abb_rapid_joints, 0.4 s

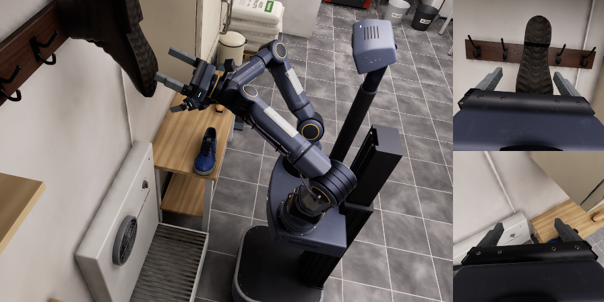R joints 3 39 57 89 86 -86 90, 577 -99 1169, 69 -32 -65, -43 -90 -1, 110. L joints -102 -6 -68 88 56 -29 92, 541 200 1538, 95 0 32, 0 -100 0, 110. Torso joints 532. Camera 288 966 2073, 6 -69 -73, -98 -19 9
T_ROB_R: MoveAbsJ [3.2,39.3,57.2,89.3,85.9,-86.3,90.0], vmax, fine, tool0;
T_ROB_R: g_MoveTo 109.9;
T_ROB_L: MoveAbsJ [-101.9,-6.2,-68.4,87.7,56.0,-29.2,91.8], vmax, fine, tool0;
T_ROB_L: g_MoveTo 109.9;
Set_torso [531.9];

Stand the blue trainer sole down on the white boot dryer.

T_ROB_R: MoveAbsJ [3.1,39.3,57.1,89.4,85.9,-86.3,90.1], vmax, fine, tool0;
T_ROB_L: MoveAbsJ [-98.5,-15.4,-56.9,94.6,52.8,-37.4,86.2], vmax, fine, tool0;
